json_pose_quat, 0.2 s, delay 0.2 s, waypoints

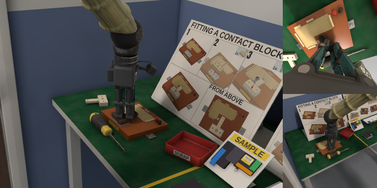R 738 -154 55, 0 0 -100, -85 -52 0, 17. Base. Camera 48 -749 529, 72 56 -42, 63 -78 4
{"arm": {"position": [0.738, -0.154, 0.055], "rotation": [0.001, -0.873, 0.488, -0.002], "gripper": 0.017}, "base": [0.000, 0.000, 0.000]}

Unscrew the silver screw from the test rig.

{"arm": {"position": [0.728, -0.156, 0.055], "rotation": [0.001, -0.643, 0.766, -0.002], "gripper": 0.000}, "base": [0.000, 0.000, 0.001]}
